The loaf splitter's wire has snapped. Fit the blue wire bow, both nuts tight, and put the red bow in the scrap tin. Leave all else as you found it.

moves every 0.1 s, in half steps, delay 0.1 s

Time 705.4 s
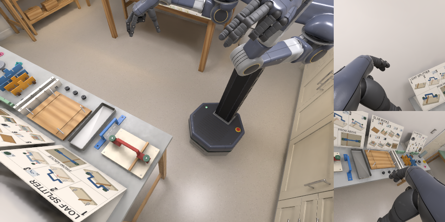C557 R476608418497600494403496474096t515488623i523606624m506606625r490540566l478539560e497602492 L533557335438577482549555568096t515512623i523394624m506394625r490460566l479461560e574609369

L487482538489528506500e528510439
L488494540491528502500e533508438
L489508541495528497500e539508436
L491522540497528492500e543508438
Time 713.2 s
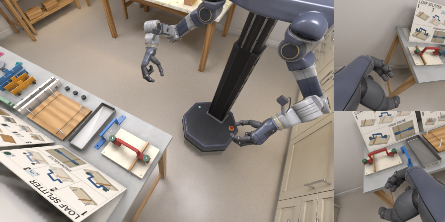C557 R478659399554565446420520444040t515519624i524574625m507575625r490540566l479539560e500666500 L563659327437564544542480589040t515481624i524426625m506426625r490460567l478461560e663663364

B538450525
B540448526
B540448526
B539449525
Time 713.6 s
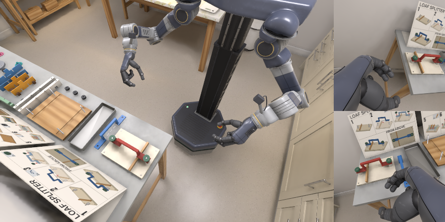C557 R457659392557565450424520438040t515519624i524574625m507575625r490540566l479539560e467666493 L546659326434564540536480591040t515481624i524426625m506426625r490460567l478461560e641663371

B536452523
B533456522
B530461520
B525466516
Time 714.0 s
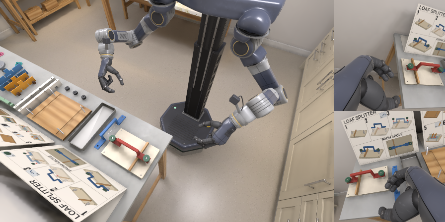C557 R435659383561565454428520433040t515519624i524574625m507575625r490540566l479539560e439666486 L529659324432564535529480594040t515481624i524426625m506426625r490460567l478461560e621663375

B519473513
B514482509
B508490505
hold
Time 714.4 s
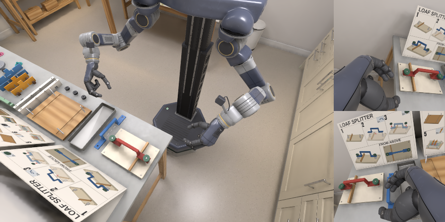C557 R424659378563564456431520431040t515519624i524574625m507575625r490540566l479539560e428666482 L520659322431564532526480595040t515481624i524426625m506426625r490460567l478461560e612663377

hold
hold
hold
hold
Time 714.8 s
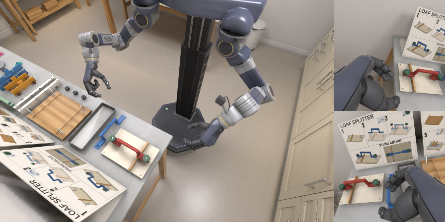C557 R425658378562565456431520430040t515519624i524574625m507575625r490540566l479539560e428666482 L521659322430564532526480595040t515481624i524426625m506426625r490460567l478461560e612663377

hold
hold
hold
R503502495502502503500t500501500 L494504499496506498500t500499500
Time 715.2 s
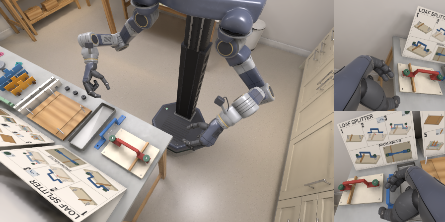C557 R424659378562565456431520430040t515519624i524574625m507575625r490540566l479539560e427666482 L520659322430564532526480595040t515481624i524426625m506426625r490460567l478461560e612663377

R504508486505504506500i500499500m500499500 L482508496491512495500i500501500m500501500
R507512479507504509500 L472514494487518490500
R509514475511504511500 L467516493484522490500
R512518467514506514500 L463518491481524489500
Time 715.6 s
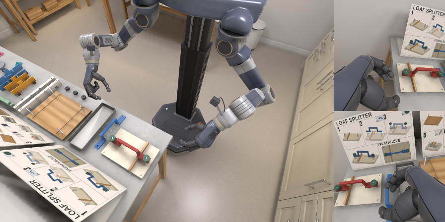C557 R425661374558570458428519433039t515520624i524573625m507574625r490540566l479539560e424664478 L516662321438570534535486593039t515480624i524427625m506426625r490460567l478461560e610661370

R513520462516508518500 L460520491480526488500
R515522460516510518500 L460522491479528486500
R512522460516510518500 L460522491479528486500
R512522460516508518500 L458520492477528487500
